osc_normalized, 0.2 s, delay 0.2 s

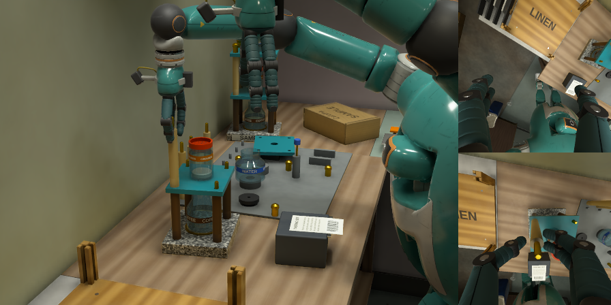R 594 -191 284, 1 -3 -100, -29 -96 3, 26, tips 0 -22 145, 12 21 146, -12 21 147. L 491 187 469, 0 0 -100, 0 -100 0, 126, tips 0 75 145, 12 -74 147, -12 -74 147. Base. Camera 671 1088 703, -14 -93 -34, -99 16 -1

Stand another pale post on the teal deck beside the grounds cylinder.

[0.000, 0.000, 0.139, 0.000, 0.000, 0.000, 0.58, 0.000, 0.000, 0.000, 0.000, 0.000, 0.000, 0.000, 0.000, 0.000, 0.000, 0.000, 0.000, 0.000, 0.000, 0.000, -1.00, 0.000, 0.000, 0.000, 0.000, 0.000, 0.000, 0.000, 0.000, 0.000, 0.000, 0.000, 0.000]
